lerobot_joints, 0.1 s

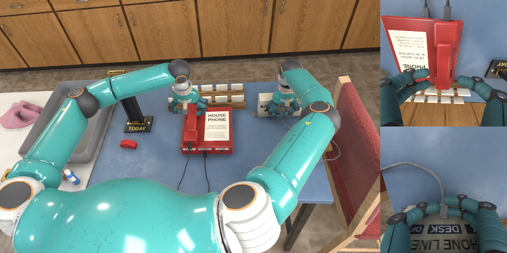R joints 90 60 -78 50 -83 75 95, 622 -406 33, 0 1 -100, -6 100 1, 6, tips 0 -13 129, 12 8 129, -12 12 130. L joints 107 25 -70 76 76 -90 -16, 550 -55 143, 17 0 -98, -1 100 0, 47, tips 0 33 129, 12 -31 131, -12 -31 130. Torso joints 416. Base. Camera -120 -212 880, 62 16 -76, 9 -99 -13
{"right_j1.pos": 90.0, "right_j2.pos": 60.3, "right_j3.pos": -77.8, "right_j4.pos": 50.0, "right_j5.pos": -83.3, "right_j6.pos": 75.0, "right_j7.pos": 95.1, "right_grip.pos": 5, "right_thumb_x.pos": 0.0, "right_thumb_y.pos": -13.3, "right_thumb_z.pos": 128.9, "right_index_x.pos": 11.5, "right_index_y.pos": 7.8, "right_index_z.pos": 129.3, "right_middle_x.pos": -11.5, "right_middle_y.pos": 12.0, "right_middle_z.pos": 130.3, "left_j1.pos": 107.1, "left_j2.pos": 25.2, "left_j3.pos": -70.2, "left_j4.pos": 76.3, "left_j5.pos": 76.2, "left_j6.pos": -89.6, "left_j7.pos": -16.1, "left_grip.pos": 38, "left_thumb_x.pos": 0.0, "left_thumb_y.pos": 33.1, "left_thumb_z.pos": 129.3, "left_index_x.pos": 11.5, "left_index_y.pos": -31.4, "left_index_z.pos": 130.7, "left_middle_x.pos": -11.5, "left_middle_y.pos": -31.3, "left_middle_z.pos": 130.5, "t1.pos": 416.2, "forward.pos": 0.0, "left.pos": 0.0, "turn_left.pos": 0.0}

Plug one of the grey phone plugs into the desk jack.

{"right_j1.pos": 90.5, "right_j2.pos": 58.9, "right_j3.pos": -77.6, "right_j4.pos": 47.5, "right_j5.pos": -83.4, "right_j6.pos": 74.5, "right_j7.pos": 95.0, "right_grip.pos": 0, "right_thumb_x.pos": 0.0, "right_thumb_y.pos": 1.7, "right_thumb_z.pos": 119.9, "right_index_x.pos": 11.5, "right_index_y.pos": -3.2, "right_index_z.pos": 123.3, "right_middle_x.pos": -11.5, "right_middle_y.pos": -1.2, "right_middle_z.pos": 123.2, "left_j1.pos": 107.0, "left_j2.pos": 25.0, "left_j3.pos": -70.3, "left_j4.pos": 75.5, "left_j5.pos": 76.3, "left_j6.pos": -89.4, "left_j7.pos": -16.6, "left_grip.pos": 38, "left_thumb_x.pos": 0.0, "left_thumb_y.pos": 33.0, "left_thumb_z.pos": 129.4, "left_index_x.pos": 11.5, "left_index_y.pos": -32.0, "left_index_z.pos": 130.6, "left_middle_x.pos": -11.5, "left_middle_y.pos": -31.5, "left_middle_z.pos": 130.4, "t1.pos": 416.3, "forward.pos": 0.1, "left.pos": 0.0, "turn_left.pos": 0.0}
